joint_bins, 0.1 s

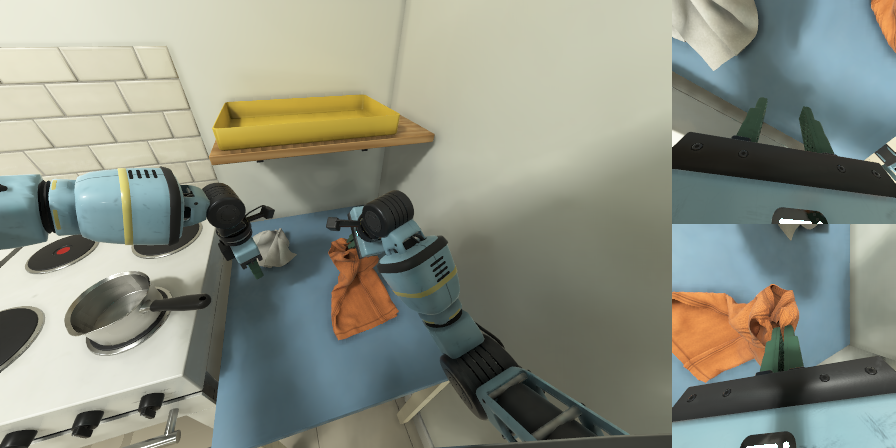R joints 57 2 -26 99 18 -99 -71, 579 -68 974, 49 23 -84, 83 19 53, 3. L joints 121 33 -121 92 99 -61 -3, 537 189 941, 8 -5 -100, -84 -54 -4, 43. Torso joints 471. Base. Head -3 40. Camera 155 -4 1401, 76 -4 -64, -5 -100 0

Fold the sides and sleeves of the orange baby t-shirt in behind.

129 126 126 118 126 133 128 2 128 128 128 128 128 128 128 101 128 128 128 128 128 128
